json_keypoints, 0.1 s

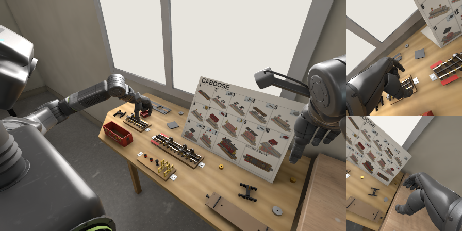R 442 -331 297, 0 0 -100, 100 0 0, 62, tips 15 9 124, 21 85 126, 4 86 125, -12 86 122, -28 88 109. L 503 272 94, -1 0 -100, -100 -1 1, 38, tips 15 -11 125, 15 -83 125, 7 -43 74, -10 -40 66, -21 -39 60. Base. Camera 53 -312 586, 62 54 -56, 64 -77 -3
{"right": {"points": [442.4, -330.8, 417.4, 401.5, -330.7, 297.5, 483.2, -330.5, 297.4], "thumb": [15.1, 8.7, 124.4], "index": [20.9, 85.2, 125.5], "middle": [4.1, 85.7, 125.3], "ring": [-12.4, 86.2, 121.6], "little": [-27.9, 88.2, 108.8]}, "left": {"points": [505.1, 271.7, 214.4, 474.5, 271.6, 94.8, 532.2, 272.1, 94.0], "thumb": [15.2, -10.5, 124.7], "index": [15.2, -83.1, 125.5], "middle": [6.6, -43.3, 74.3], "ring": [-10.1, -39.8, 65.9], "little": [-21.4, -38.9, 59.6]}, "base": [0.0, 0.0, 0.000]}

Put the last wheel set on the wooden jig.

{"right": {"points": [442.4, -330.5, 417.9, 401.6, -330.5, 297.9, 483.2, -330.3, 297.9], "thumb": [15.2, 8.3, 124.4], "index": [20.9, 85.0, 125.5], "middle": [4.1, 85.5, 125.3], "little": [-28.0, 88.2, 108.8]}, "left": {"points": [507.9, 333.3, 217.5, 477.9, 333.2, 97.7, 535.9, 333.8, 97.3], "thumb": [15.2, -10.2, 124.7], "index": [15.2, -82.7, 125.5], "middle": [6.7, -43.5, 73.9], "ring": [-10.2, -40.5, 65.5], "little": [-20.6, -39.0, 59.3]}, "base": [-0.1, 0.0, 0.000]}
